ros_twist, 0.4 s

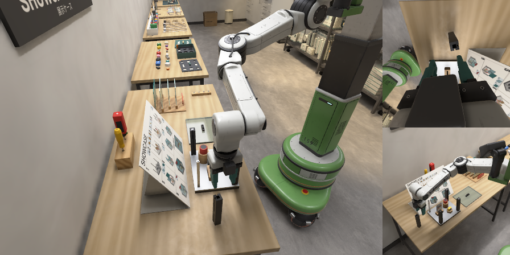R 886 282 197, -1 -1 -100, 98 -19 -1, 52. Base. Camera 1166 664 768, -33 -73 -60, -90 44 -4

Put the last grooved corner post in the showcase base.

twist: {linear: {x: 0.062, y: 0.044, z: -0.011}, angular: {x: 0.01, y: 0.00, z: 0.07}}
gripper: {position: 0.052}
cmd_vel: {linear: {x: 0.000, y: 0.000}, angular: {z: 0.000}}
